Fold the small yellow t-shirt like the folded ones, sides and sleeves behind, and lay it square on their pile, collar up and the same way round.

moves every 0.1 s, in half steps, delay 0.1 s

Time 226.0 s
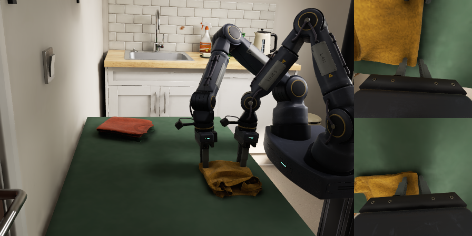C519 R532635522508599490487511599031e552528584 L566635527494599488487511599031e611511534

R502502499 L502504499502500499500
R502504499
L502502499
hold
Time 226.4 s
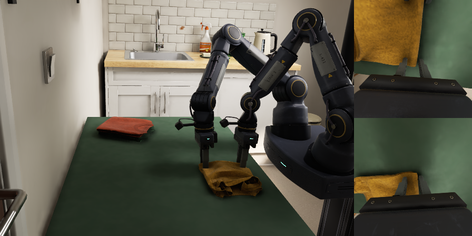C519 R532635522508599490487511599031e552528583 L565635527494599489487510599031e610511533

L502504499
R502504499
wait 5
R502502499500500500497 L502502499500500500497
R502502496 L502502496
R504502495500500500492 L503502493500500500492
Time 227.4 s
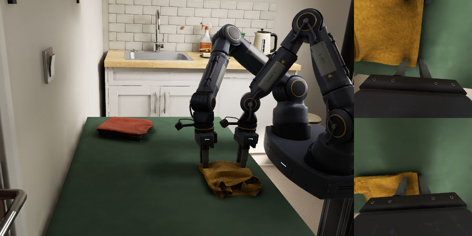C519 R532636522508599490487511599031e551528583 L565636527494599489487511599031e610511533

R503504493 L503502493
R503502493503500500488 L503502493501500502495
R502502496503500500500 L503504493
R504504495500500500494 L503504493502500499495
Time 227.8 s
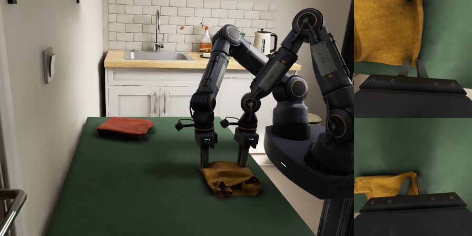C519 R532635520508599490487511599020e551529583 L566636526494599488487511599019e610511533

R503504493 L503502493
R503504493500500500495 L504504492500502500494
R503504493 L504504492
R503504493501498502494 L506504491499500498494
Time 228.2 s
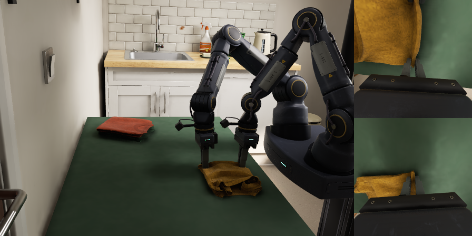C519 R532635520508599490487511599011e551529582 L565635525494599489487510599011e610510532

R501504494501498502494 L506504491499498498494
R502504496500500500500
hold
hold
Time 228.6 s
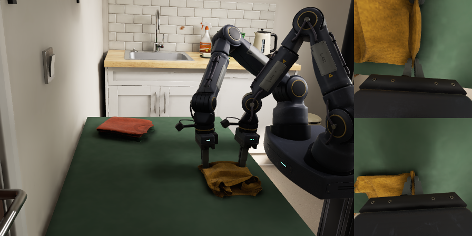C519 R532635519508599490487511599006e551529581 L565635525493599489487510599006e610510532

L507504495
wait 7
R502500496 L505502497
R502490496e498488497 L505490497e493488500
R500474497e498472497 L505474497e491472501
R500456497e499458498 L503458498e496458501
